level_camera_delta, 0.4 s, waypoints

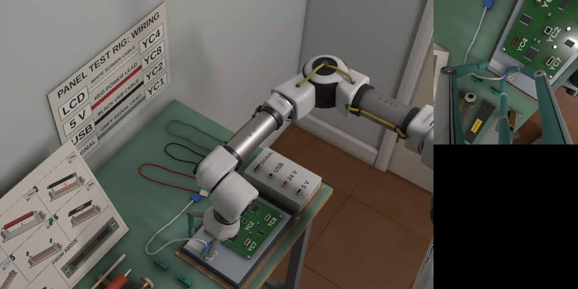R -17 1383 801, -21 97 15, 76 25 -60, 41, tips 0 -51 199, 13 2 200, -17 2 202. Base. Camera 1437, 0 78 63, 100 0 0

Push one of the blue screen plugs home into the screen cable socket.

R500501500487499483485t500499500i484501496m519499494 B500500500
